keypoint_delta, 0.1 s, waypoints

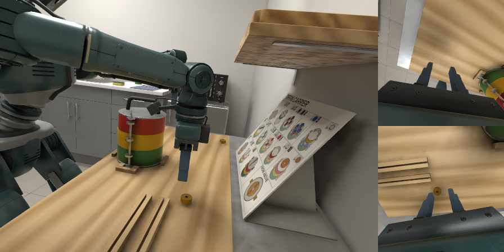R 12 223 435, -1 100 0, 6 0 100, 36. L -51 164 926, 0 100 0, -1 0 -100, 41. Base. Camera 1127, 3 26 97, 99 -11 0

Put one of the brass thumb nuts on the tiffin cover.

R511522484502500500501500500 L500500500 B500500500
